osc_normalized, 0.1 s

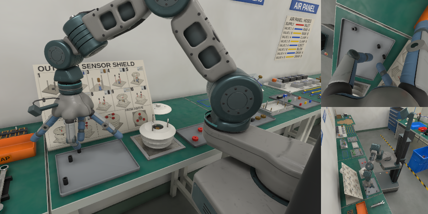R 407 443 73, 0 -1 -100, 97 -23 0, 20, tips 0 -19 156, 123 0 139, 0 20 156, -123 0 139. Base. Camera -136 396 411, 85 -34 -40, -35 -94 5

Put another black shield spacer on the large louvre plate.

[-0.003, 0.052, -0.034, -0.002, -0.004, 0.015, 0.69, 0.000, 0.000, 0.000, 0.000, 0.000, 0.000, 0.000, 0.000, 0.000, 0.000, 0.000, 0.000, 0.000, 0.000, 0.000]
